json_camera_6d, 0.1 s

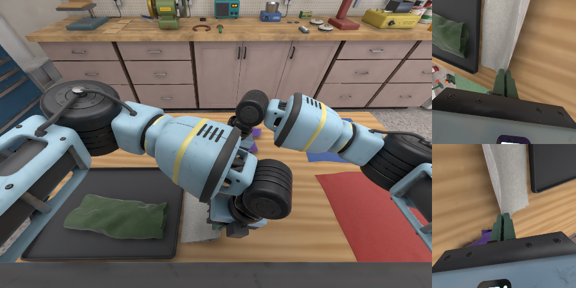R 11 41 547, -37 61 70, -93 -25 -27, 3. L 5 198 408, -38 62 69, 93 26 28, 2. Base. Head 0 49. Camera 1357, 0 -66 -75
{"right": {"position": [0.011, 0.041, 0.547], "rotation": [-0.006, 0.749, -0.662, -0.929, -0.249, -0.274], "gripper": 0.003}, "left": {"position": [0.005, 0.198, 0.408], "rotation": [0.007, -0.746, 0.666, 0.927, 0.255, 0.276], "gripper": 0.002}, "base": [0.000, 0.000, 0.000], "head": [-0.001, 0.849]}

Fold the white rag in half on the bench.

{"right": {"position": [0.030, 0.051, 0.558], "rotation": [-0.005, 0.749, -0.662, -0.899, -0.294, -0.326], "gripper": 0.005}, "left": {"position": [0.024, 0.208, 0.419], "rotation": [0.006, -0.745, 0.667, 0.896, 0.301, 0.328], "gripper": 0.000}, "base": [0.000, 0.000, 0.000], "head": [-0.001, 0.849]}
